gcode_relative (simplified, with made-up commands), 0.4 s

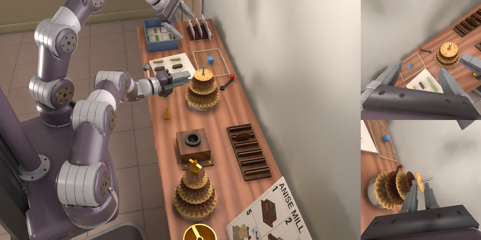R 541 242 163, 100 2 -9, 9 -13 99, 21. L 604 378 299, 58 -27 -77, -76 -52 -40, 94. Base. Camera 96 -701 1035, 27 63 -73, 90 -43 -3

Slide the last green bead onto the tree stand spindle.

T1 G91 G1 X-12.9 Y17.9 Z-17.6 A13.6 B6.8 C-0.7 S42.8
T2 G91 G1 X0.4 Y0.2 Z-0.3
